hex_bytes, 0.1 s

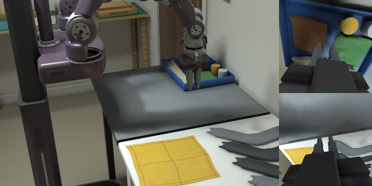R 173 619 1336, 0 100 0, 97 0 25, 19. L 254 689 1783, 10 98 15, 27 12 -96, 25. Base. Camera 766, -2 43 90, 100 5 0

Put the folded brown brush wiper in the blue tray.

800800800800800800CD87F47E97BE7F38017FFB18800800800
